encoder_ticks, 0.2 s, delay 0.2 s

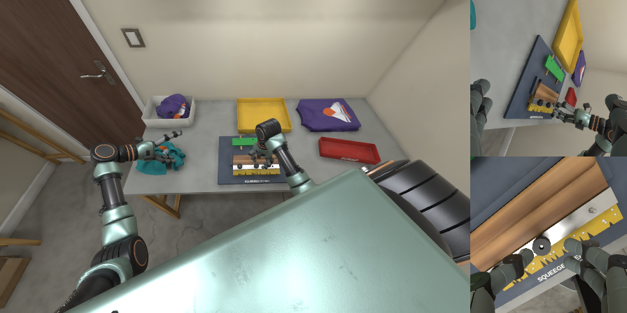R joints 1 15 109 16 -109 151, 414 -300 889, 0 0 -100, -83 -56 0, 34, tips 0 -26 146, 12 25 146, -12 24 146. L joints 23 0 82 58 -88 109, 577 38 1009, 17 -85 -50, 10 -49 86, 126, tips 0 75 145, 12 -74 147, -12 -74 147. Torso joints 806. Base. Camera 116 -30 1554, 48 -23 -85, -42 -91 0
2059,2216,3292,2227,802,3765,34,0,-26,146,12,25,146,-12,24,146,2311,2047,2985,2707,1043,3287,126,0,75,145,12,-74,147,-12,-74,147,806,0,0,2048

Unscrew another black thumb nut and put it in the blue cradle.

2073,2186,3284,2193,796,3947,34,0,-25,145,12,26,146,-12,25,146,2310,2047,2986,2707,1043,3287,126,0,75,145,12,-74,147,-12,-74,147,806,0,0,2048
